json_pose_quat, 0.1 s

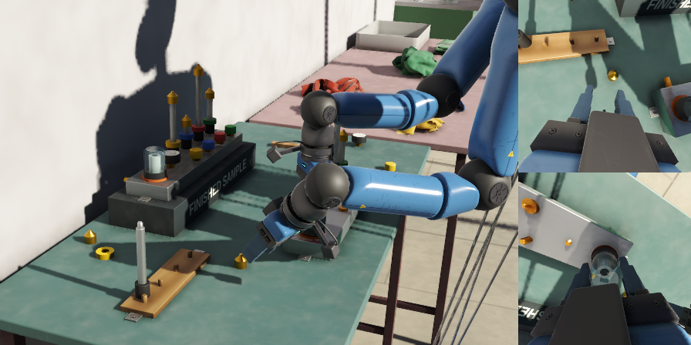R 436 223 82, 0 0 -100, -60 80 0, 54. L 492 396 67, 60 -22 -77, -35 -94 0, 42. Base. Camera 109 1485 655, 31 -88 -35, -94 -35 3
{"right": {"position": [0.436, 0.223, 0.082], "rotation": [0.001, 0.317, -0.949, 0.001], "gripper": 0.054}, "left": {"position": [0.492, 0.396, 0.067], "rotation": [0.060, 0.925, -0.165, 0.336], "gripper": 0.042}, "base": [0.000, 0.000, 0.000]}

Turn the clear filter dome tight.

{"right": {"rotation": [0.001, 0.316, -0.949, 0.001], "gripper": 0.041}}
